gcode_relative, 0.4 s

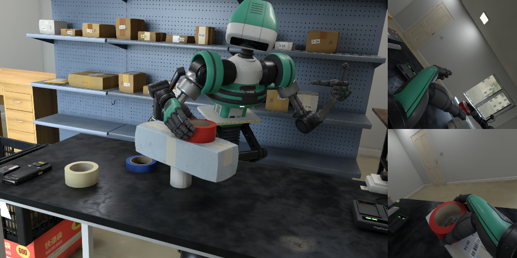R 507 -454 960, 57 58 -58, 76 -64 10, 96, tips 15 -7 124, 22 110 121, 4 106 125, -13 102 122, -27 100 105. L 505 70 1088, -9 -99 13, -99 8 -8, 96, tips 15 12 123, 21 -106 124, 4 -106 125, -13 -107 122, -28 -104 102. Camera 1390 -910 1244, -86 43 -28, 44 90 5

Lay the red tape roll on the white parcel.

T1 G91 G1 X0.1 Y-0.1 Z-0.6
T1 M100 (thumb) 0.7 -23.7 -3.6
T1 M100 (index) 0.7 10.9 -4.0
T1 M100 (middle) -1.1 18.6 -1.9
T1 M100 (ring) 0.0 4.2 -0.3
T1 M100 (little) 0.0 1.2 -0.1
